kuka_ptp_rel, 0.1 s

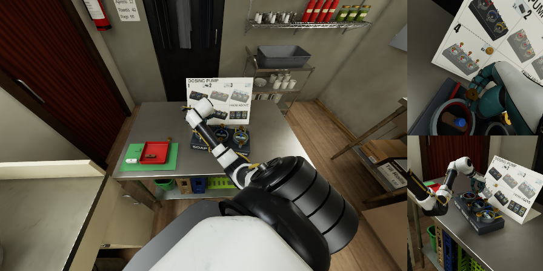R joints 18 21 94 -6 -86 45, 496 -430 105, -1 0 -100, 67 -74 -1, 17, tips 16 30 124, 23 63 125, 6 61 124, -9 41 57, -21 40 52. Torso joints 444. Base. Head -40 50. Camera 50 -53 683, 49 -41 -77, -64 -77 0

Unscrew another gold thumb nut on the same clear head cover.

PTP_REL {A1 -1.67, A2 4.21, A3 1.16, A4 9.84, A5 3.96, A6 -9.05}
GRIP(2.5)
